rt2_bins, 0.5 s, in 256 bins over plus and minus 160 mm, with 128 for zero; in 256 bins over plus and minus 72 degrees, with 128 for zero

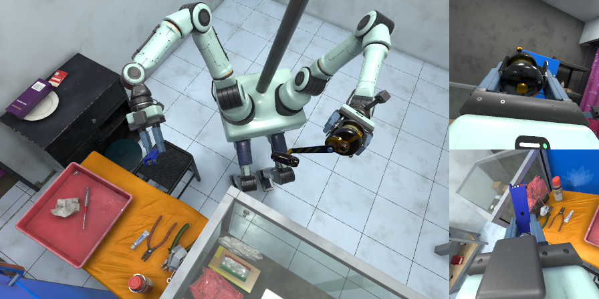R 199 -481 396, 88 10 -46, -7 -94 -34, 26. L 368 -35 582, 57 -69 45, -80 -60 8, 76. Camera 632 -415 1158, -45 15 -88, 24 97 4

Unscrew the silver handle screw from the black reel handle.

0 170 114 45 137 154 105 255 128 128 128 128 128 128 155
